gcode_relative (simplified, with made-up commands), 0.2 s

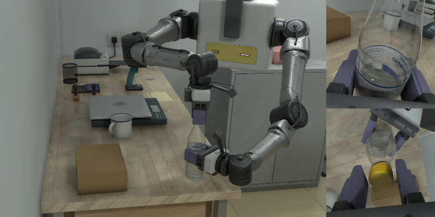R 569 6 213, 0 0 -100, 94 34 0, 41. L 567 0 91, -34 -94 0, -94 34 0, 56. Base. Camera 1784 320 707, -88 -31 -35, -35 94 3

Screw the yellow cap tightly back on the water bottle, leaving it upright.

T1 G91 G1 X0.4 Y-0.7 Z-0.1 A0.2 B0.1 C-0.1 S66.4
T2 G91 G1 X0.0 Y0.0 Z0.0 A0.0 B0.0 C0.0 S93.9
